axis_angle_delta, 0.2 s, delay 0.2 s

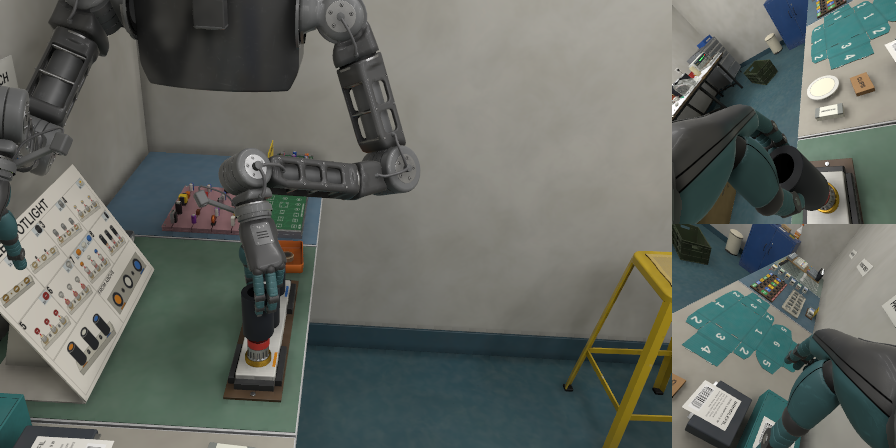R 679 -162 1163, 0 0 -100, 100 0 0, 96, tips 15 -12 123, 21 106 124, 4 106 125, -13 107 122. L 436 133 991, -1 0 -100, -89 -47 1, 49, tips 15 -13 124, 24 -77 126, 6 -77 125, -10 -43 56. Base. Camera 1300 267 1626, -88 0 -48, -3 100 5

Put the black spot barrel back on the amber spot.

right position: 0.0 0.0 0.0
left position: 0.0 0.0 -3.4; rotation: -0.68 -0.73 0.05 0.1; gripper: 3.4; thumb: 0.1 -1.9 -0.3; index: -0.1 1.1 -0.2; middle: 0.0 0.8 -0.2; ring: 0.0 0.0 0.0
base: 0.0 0.0 0.0
